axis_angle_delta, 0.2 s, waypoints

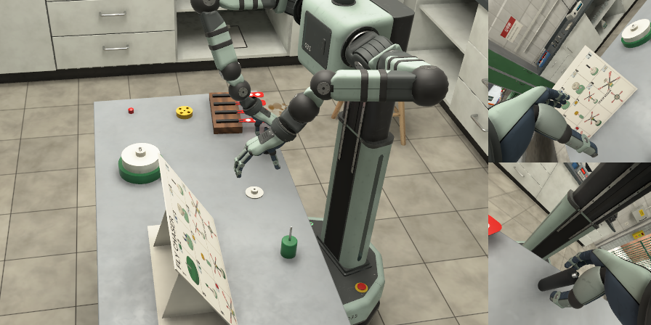R 209 -98 68, -1 1 -100, -86 52 1, 46, tips 13 9 104, 20 68 105, 5 69 105, -9 34 55. L 469 322 321, 0 0 -100, -97 26 0, 81, tips 13 10 103, 18 -89 104, 3 -89 105, -11 -90 102. Base. Camera 1064 1405 1292, -36 -70 -61, -90 43 4

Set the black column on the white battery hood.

right position: 0.0 0.0 -0.3; rotation: -0.45 0.25 -0.86 0.4; gripper: 3.5; thumb: 0.0 0.6 0.0; index: 0.0 -0.7 0.0; middle: 0.0 -0.6 0.0; ring: 0.0 0.1 -0.1
left position: 0.0 0.0 0.0
